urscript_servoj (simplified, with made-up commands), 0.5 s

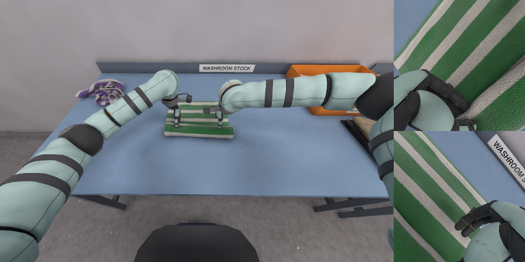R joints 102 50 -94 101 86 -76 105, 569 -95 849, -14 0 -99, 99 -2 -14, 53, tips 13 7 105, 18 72 105, 3 72 105. L joints 76 31 -47 75 102 -121 90, 570 88 828, -53 1 -85, -85 2 53, 11, tips 13 -26 105, 18 -48 105, 3 -50 105. Torso joints 172. Base. Head 0 40. Camera 192 0 1278, 60 0 -80, 0 -100 0
right: servoj([1.7868, 0.8781, -1.6330, 1.7573, 1.5014, -1.3218, 1.8255])
right: rq_move(87)
right: set_thumb([0.013, 0.007, 0.105])
right: set_index([0.018, 0.072, 0.105])
right: set_middle([0.003, 0.072, 0.105])
left: servoj([1.3204, 0.5426, -0.8176, 1.3069, 1.7766, -2.1084, 1.5645])
left: rq_move(220)
left: set_thumb([0.013, -0.026, 0.105])
left: set_index([0.018, -0.048, 0.105])
left: set_middle([0.003, -0.050, 0.105])
set_torso([0.172])
set_base([0.000, 0.000, 0.0000])
set_head([-0.0003, 0.7002])

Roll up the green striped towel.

right: servoj([1.8012, 0.9324, -1.6641, 2.0101, 1.2212, -1.4551, 2.1607])
right: set_index([0.018, 0.072, 0.106])
left: servoj([1.3203, 0.5424, -0.8176, 1.3070, 1.7755, -2.1079, 1.5643])
left: rq_move(228)
left: set_thumb([0.013, -0.028, 0.104])
left: set_index([0.018, -0.047, 0.105])
set_base([0.000, 0.000, -0.0002])
